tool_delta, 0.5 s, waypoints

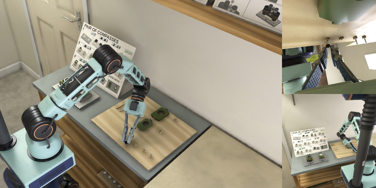R -43 1102 960, -24 53 -82, 96 0 -28, 13. Base. Camera 1147, 1 65 76, 100 -2 0

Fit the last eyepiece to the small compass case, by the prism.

R462496476500501500494 B500500500
